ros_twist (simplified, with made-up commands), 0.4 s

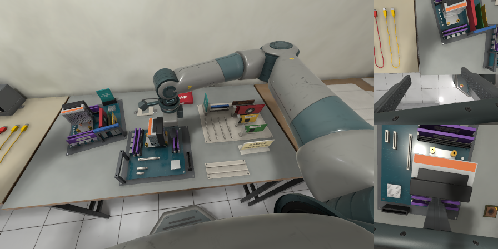R 476 -25 57, 0 0 -100, 100 -10 0, 0. L 425 492 306, 0 0 -100, 3 -100 0, 128. Base. Head -12 52. Camera 125 -13 565, 61 -13 -79, -20 -98 0

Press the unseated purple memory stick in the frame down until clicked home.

right_twist: {linear: {x: 0.001, y: 0.002, z: 0.015}, angular: {x: 0.00, y: 0.00, z: 0.00}}
right_gripper: {position: 0.000}
left_twist: {linear: {x: 0.001, y: 0.000, z: -0.001}, angular: {x: 0.00, y: 0.00, z: 0.00}}
left_gripper: {position: 0.128}
cmd_vel: {linear: {x: 0.000, y: 0.000}, angular: {z: 0.000}}
head: {pan: 0.00, tilt: 0.00}
